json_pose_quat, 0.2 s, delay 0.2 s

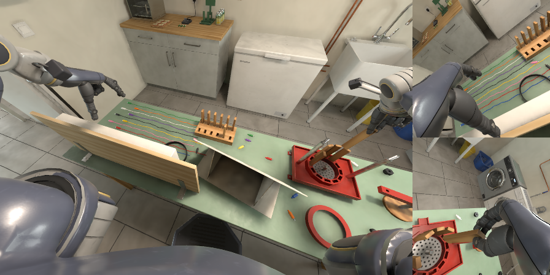R 508 -532 1087, -18 -18 -97, 58 -81 5, 7, tips 15 36 124, 23 58 125, 6 57 125, -10 42 56, -22 42 51. L 402 380 1172, 0 0 -100, -98 18 0, 96, tips 15 12 123, 23 -106 124, 6 -106 125, -10 -40 66, -21 -39 60. Base. Camera 105 11 1472, 58 9 -81, 15 -99 0
{"right": {"position": [0.508, -0.532, 1.087], "rotation": [0.061, 0.945, 0.301, -0.114], "gripper": 0.007, "thumb": [0.015, 0.036, 0.124], "index": [0.023, 0.058, 0.125], "middle": [0.006, 0.057, 0.125], "ring": [-0.010, 0.042, 0.056], "little": [-0.022, 0.042, 0.051]}, "left": {"position": [0.402, 0.380, 1.172], "rotation": [0.001, 0.642, -0.767, 0.000], "gripper": 0.096, "thumb": [0.015, 0.012, 0.123], "index": [0.023, -0.106, 0.124], "middle": [0.006, -0.106, 0.125], "ring": [-0.010, -0.040, 0.066], "little": [-0.021, -0.039, 0.060]}, "base": [0.000, 0.000, 0.000]}

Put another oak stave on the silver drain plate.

{"right": {"position": [0.495, -0.596, 1.009], "rotation": [0.046, 0.977, 0.170, -0.123], "gripper": 0.000, "thumb": [0.017, 0.055, 0.118], "index": [0.022, 0.049, 0.122], "middle": [0.006, 0.048, 0.122], "ring": [-0.011, 0.043, 0.056], "little": [-0.021, 0.042, 0.051]}}
